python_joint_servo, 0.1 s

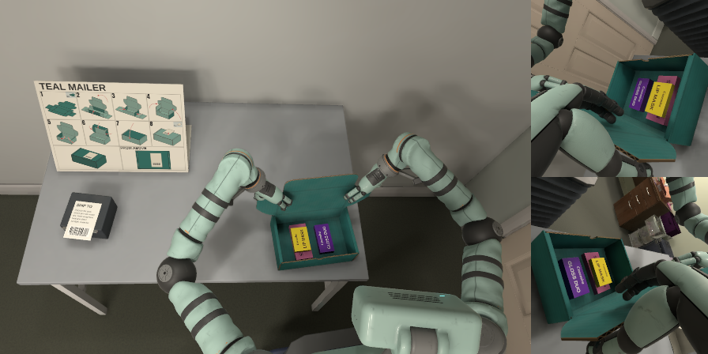R joints 76 50 -36 86 142 -110 -33, 543 -129 956, 17 7 -98, -44 90 -1, 61, tips 12 3 105, 18 76 105, 3 76 105. L joints 75 49 -34 87 141 -112 -32, 544 128 957, 17 -8 -98, 44 90 1, 61, tips 13 -2 104, 18 -76 106, 3 -77 105. Torso joints 168. Base. Camera 92 288 1974, 46 -14 -88, -15 -99 7
right.servo_j([1.331, 0.871, -0.634, 1.505, 2.476, -1.922, -0.582])
right.gripper.move(0.061)
right.move_thumb(0.012, 0.003, 0.105)
right.move_index(0.018, 0.076, 0.105)
right.move_middle(0.003, 0.076, 0.105)
left.servo_j([1.309, 0.852, -0.591, 1.511, 2.461, -1.949, -0.564])
left.gripper.move(0.061)
left.move_thumb(0.013, -0.002, 0.104)
left.move_index(0.018, -0.076, 0.106)
left.move_middle(0.003, -0.077, 0.105)
torso.move(0.168)
base.move(0.000, 0.000, 0.000)

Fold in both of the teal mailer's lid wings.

right.servo_j([1.334, 0.853, -0.638, 1.504, 2.458, -1.909, -0.579])
right.move_thumb(0.013, 0.002, 0.105)
left.servo_j([1.310, 0.837, -0.595, 1.516, 2.443, -1.935, -0.560])
left.gripper.move(0.062)
left.move_index(0.018, -0.077, 0.105)
